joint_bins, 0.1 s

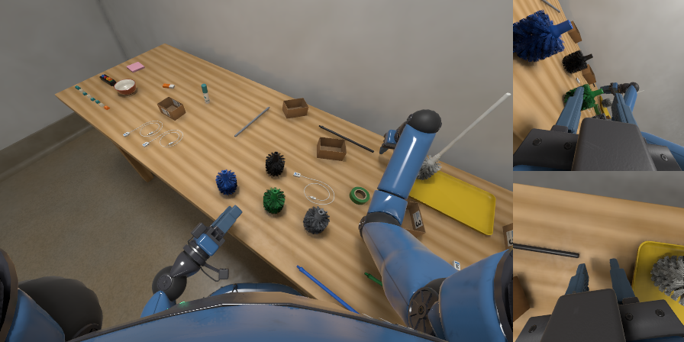R joints 28 33 90 0 -100 -10, 611 -502 895, 34 -19 -92, -33 -94 7, 36. L joints -9 -46 140 88 -29 -28, 340 66 952, 79 -61 4, -35 -40 85, 46. Torso joints 576. Base. Head 0 55. Camera 102 0 1492, 57 0 -82, 0 -100 0

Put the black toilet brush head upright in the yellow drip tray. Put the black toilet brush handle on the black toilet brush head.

128 129 127 130 128 124 96 131 132 129 121 121 128 124 128 128 128 128 128 128
